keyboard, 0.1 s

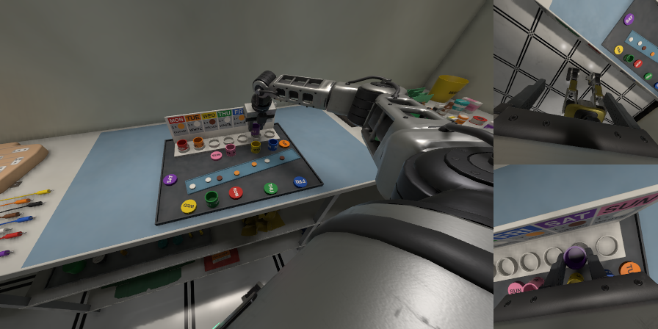R 37 387 592, -9 94 33, 96 0 26, 37. L -282 87 40, 0 100 0, 80 0 60, 110. Base. Head -37 46. Camera 460, 0 72 70, 100 0 0

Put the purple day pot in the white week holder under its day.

R> f1 x3
